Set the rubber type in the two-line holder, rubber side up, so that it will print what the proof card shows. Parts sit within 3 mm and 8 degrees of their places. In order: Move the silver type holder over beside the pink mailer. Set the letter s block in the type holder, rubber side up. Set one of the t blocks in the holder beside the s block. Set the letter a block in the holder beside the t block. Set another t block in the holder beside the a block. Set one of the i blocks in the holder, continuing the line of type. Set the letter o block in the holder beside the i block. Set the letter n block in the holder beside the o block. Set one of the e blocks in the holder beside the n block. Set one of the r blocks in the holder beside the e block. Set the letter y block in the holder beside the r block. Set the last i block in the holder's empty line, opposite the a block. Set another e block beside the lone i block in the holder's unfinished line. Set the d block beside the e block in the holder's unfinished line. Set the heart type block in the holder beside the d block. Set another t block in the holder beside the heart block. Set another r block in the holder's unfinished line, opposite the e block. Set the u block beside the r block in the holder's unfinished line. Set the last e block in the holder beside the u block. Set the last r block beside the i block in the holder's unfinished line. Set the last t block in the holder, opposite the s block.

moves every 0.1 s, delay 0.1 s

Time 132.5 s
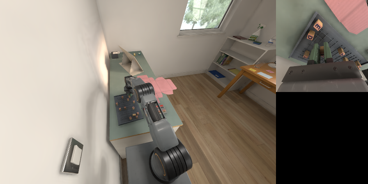C546 R479674406500600500592500462014e509590335 E489546

R519492492500507500500
R530493486500511500500
R541494480500515500500
R550497477500519500500
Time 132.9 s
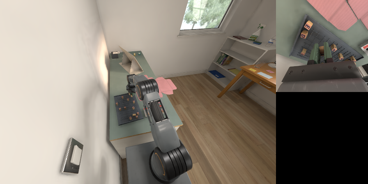C546 R490668401500600500587501450014e516576331 E489546

R555499474499521500500
R556499473499522500500
R556500473500521499500
R557501473500521499500
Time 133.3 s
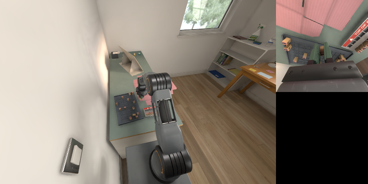C546 R514668390499600500566501425014e527564325 E489546

R557502473499522500500
R557504473499522500500
R553506475500520499500
R546506478500517499500
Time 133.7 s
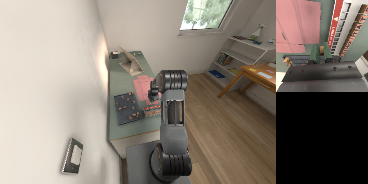C546 R539669379499600500539500408014e539558320 E489546

R534505484500513499500
R522503490500508500500
R512502495500504500500
hold
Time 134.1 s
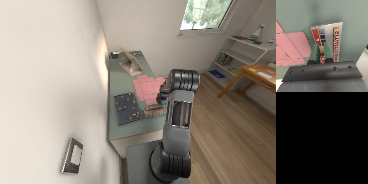C546 R552671373499600501522501403014e544557318 E489546

R501501500
hold
hold
R499505499
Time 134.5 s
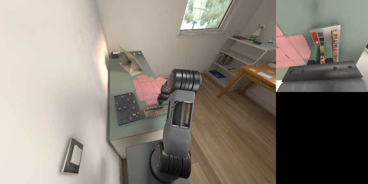C546 R553671373500600501522501402014e544558318 E489546

R499510499
R499512500
R500510500
R500509500
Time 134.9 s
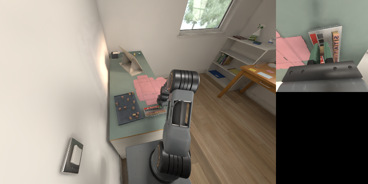C546 R552676372500600500522500402014e545560321 E489546

R500508500
R500508500
R500508499
R500505499
